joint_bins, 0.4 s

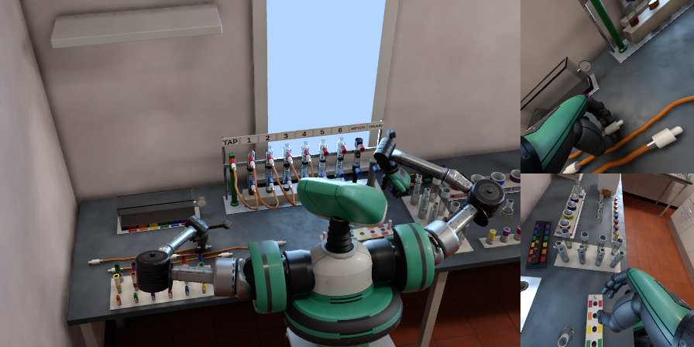R joints 131 67 -101 120 -91 113 -14, 461 -302 236, 36 19 -91, -35 -88 -32, 29, tips 15 25 124, 24 69 125, 6 69 125, -10 40 66, -21 40 60. L joints 112 80 -120 110 -124 41 -132, 530 357 14, -1 1 -100, -100 -1 1, 19, tips 15 -30 124, 23 -63 125, 6 -65 125, -10 -40 66, -22 -39 60. Torso joints 175. Base. Camera -981 375 1520, 78 -12 -62, -17 -99 -2

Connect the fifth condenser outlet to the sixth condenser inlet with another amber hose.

128 128 128 128 128 128 128 98 128 126 127 128 131 128 128 131 128 128 128 128 128 128 128 128 128 128 128 128 128 128 2 129 122 128 128 132 128 128 132 128 128 128 128 128 128 128 128 128 128 128
